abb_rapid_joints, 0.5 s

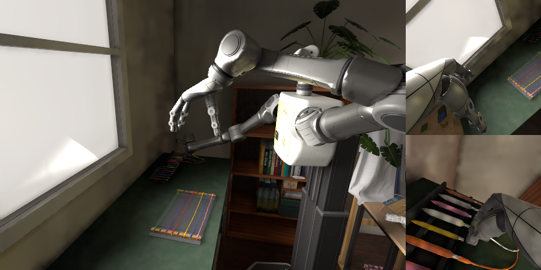R joints 26 46 -30 58 15 -74 121, 626 -672 22, 25 -5 -97, -21 -98 0, 0, tips 19 45 122, 19 59 124, 7 49 68, -11 47 60. L joints 55 111 -26 130 108 -65 27, 481 381 548, 0 0 -100, -94 34 0, 104, tips 9 10 133, 25 -112 135, 6 -113 135, -11 -113 131. Torso joints 828. Base. Camera 450 1008 718, 2 -96 -29, -100 -3 2
T_ROB_R: MoveAbsJ [26.5,45.8,-29.7,58.1,14.7,-74.2,120.9], vmax, fine, tool0;
T_ROB_R: g_MoveTo 0.0;
T_ROB_R: Set_thumb [18.7,44.9,122.5];
T_ROB_R: Set_index [19.2,58.7,123.8];
T_ROB_R: Set_middle [7.3,48.7,67.8];
T_ROB_R: Set_ring [-10.7,46.5,60.0];
T_ROB_L: MoveAbsJ [55.4,111.4,-26.3,130.2,108.4,-65.0,26.9], vmax, fine, tool0;
T_ROB_L: g_MoveTo 103.7;
T_ROB_L: Set_thumb [8.8,10.0,133.1];
T_ROB_L: Set_index [24.9,-112.4,134.9];
T_ROB_L: Set_middle [6.5,-112.6,135.3];
T_ROB_L: Set_ring [-11.3,-113.2,131.3];
Set_torso [828.4];
Set_base [0.0,0.0,0.0];

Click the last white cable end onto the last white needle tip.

T_ROB_R: MoveAbsJ [24.8,46.4,-28.8,61.1,14.3,-75.0,121.5], vmax, fine, tool0;
T_ROB_R: g_MoveTo 0.1;
T_ROB_R: Set_thumb [18.7,43.9,122.5];
T_ROB_R: Set_index [19.2,59.7,123.8];
T_ROB_R: Set_middle [7.3,48.8,67.8];
T_ROB_R: Set_ring [-10.7,46.5,59.9];
T_ROB_L: MoveAbsJ [55.4,112.0,-26.3,130.4,108.7,-64.6,26.8], vmax, fine, tool0;
Set_base [0.6,-0.1,0.1];
